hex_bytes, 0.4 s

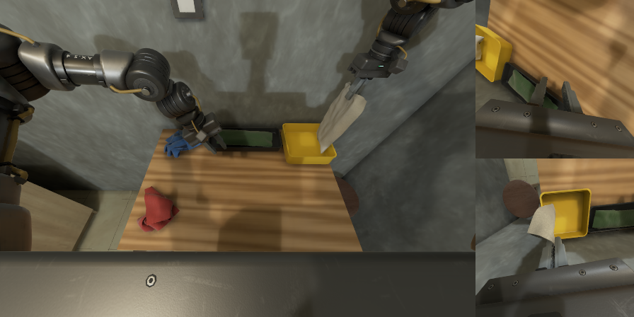R 382 326 486, -9 100 -1, -99 -9 -14, 3. L -67 441 354, 43 90 -1, -88 41 -24, 30. Base. Head 0 55. Camera 602, 0 82 57, 100 0 0

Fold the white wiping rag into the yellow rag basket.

7F28138F78638187FCFFF800800800800800800BA4800800800800800
